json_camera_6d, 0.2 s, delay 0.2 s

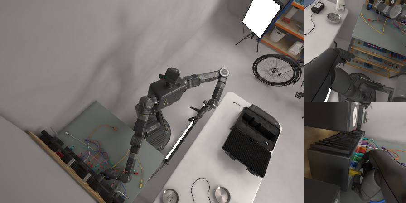R -416 639 1524, -71 51 48, -62 -77 -11, 0, tips 14 40 105, 18 62 108, 7 45 63, -10 43 56, -22 42 51. L 352 112 1669, -76 0 65, 21 -95 24, 96, tips 15 12 123, 21 -106 124, 4 -106 125, -13 -107 122, -28 -104 102. Base. Camera 1720, 13 -47 -87
{"right": {"position": [-0.416, 0.639, 1.524], "rotation": [-0.320, 0.377, -0.869, -0.624, -0.775, -0.106], "gripper": 0.000, "thumb": [0.014, 0.040, 0.105], "index": [0.018, 0.062, 0.108], "middle": [0.007, 0.045, 0.063], "ring": [-0.010, 0.043, 0.056], "little": [-0.022, 0.042, 0.051]}, "left": {"position": [0.352, 0.112, 1.669], "rotation": [-0.615, -0.319, -0.721, 0.208, -0.948, 0.242], "gripper": 0.096, "thumb": [0.015, 0.012, 0.123], "index": [0.021, -0.106, 0.124], "middle": [0.004, -0.106, 0.125], "ring": [-0.013, -0.107, 0.122], "little": [-0.028, -0.104, 0.102]}, "base": [0.000, 0.000, 0.000]}

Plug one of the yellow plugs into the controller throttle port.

{"right": {"position": [-0.414, 0.637, 1.527], "rotation": [-0.314, 0.377, -0.871, -0.626, -0.772, -0.108], "gripper": 0.012, "thumb": [0.019, 0.027, 0.108], "index": [0.018, 0.065, 0.108], "middle": [0.007, 0.044, 0.072], "ring": [-0.010, 0.041, 0.062], "little": [-0.021, 0.040, 0.057]}, "left": {"position": [0.352, 0.114, 1.668], "rotation": [-0.614, -0.318, -0.722, 0.208, -0.948, 0.241], "gripper": 0.096, "thumb": [0.015, 0.012, 0.123], "index": [0.021, -0.106, 0.124], "middle": [0.004, -0.106, 0.125], "ring": [-0.013, -0.107, 0.122], "little": [-0.028, -0.104, 0.102]}, "base": [0.000, 0.000, 0.000]}
